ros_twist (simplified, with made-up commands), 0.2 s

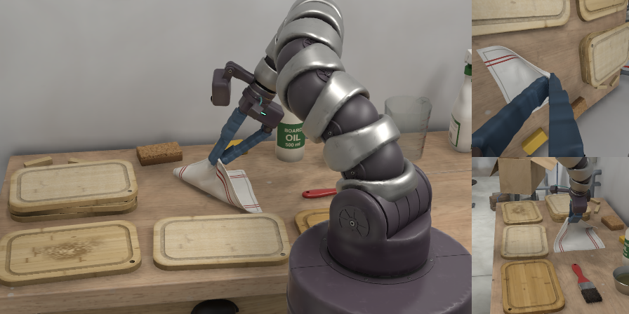R 653 185 101, 1 53 -85, 4 85 53, 2. Camera -968 367 938, 88 -12 -45, -14 -99 0

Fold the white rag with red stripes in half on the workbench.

twist: {linear: {x: -0.001, y: -0.104, z: -0.018}, angular: {x: 0.07, y: -0.01, z: -0.65}}
gripper: {position: 0.000}
